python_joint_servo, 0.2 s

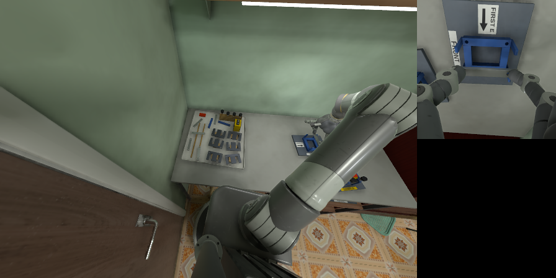R joints 33 49 4 79 -28 55 -48, 625 -378 108, 2 -16 -99, 98 20 -1, 67, tips 0 -45 177, 30 122 159, 0 45 179, -30 122 160. Torso joints 830. Base. Camera 8 173 835, 52 13 -85, 24 -97 0
arm.servo_j([0.580, 0.851, 0.063, 1.382, -0.487, 0.959, -0.844])
arm.gripper.move(0.067)
arm.move_thumb(0.000, -0.045, 0.177)
arm.move_index(0.030, 0.122, 0.159)
arm.move_middle(0.000, 0.045, 0.179)
arm.move_ring(-0.030, 0.122, 0.160)
torso.move(0.830)
base.move(0.000, 0.000, 0.000)

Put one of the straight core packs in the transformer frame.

arm.servo_j([0.598, 0.883, 0.061, 1.332, -0.488, 0.967, -0.871])
arm.gripper.move(0.052)
arm.move_thumb(0.000, -0.037, 0.175)
arm.move_index(0.030, 0.126, 0.156)
arm.move_middle(0.000, 0.035, 0.177)
arm.move_ring(-0.030, 0.126, 0.156)
